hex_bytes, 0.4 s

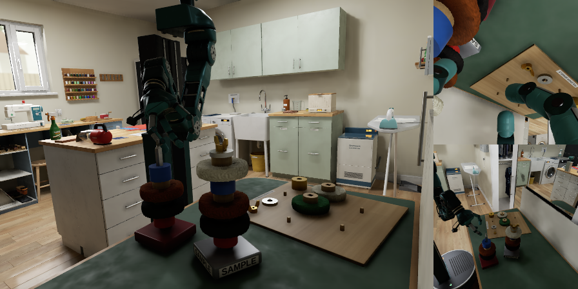R -107 127 744, 46 86 -22, 54 -7 84, 49, tips 0 -62 153, 7 4 153, -24 14 152. Base. Camera 352, -1 18 98, 100 5 0

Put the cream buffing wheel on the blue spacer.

5DEB98A5D8BE81F919AB3800800800800800800800800800800800800
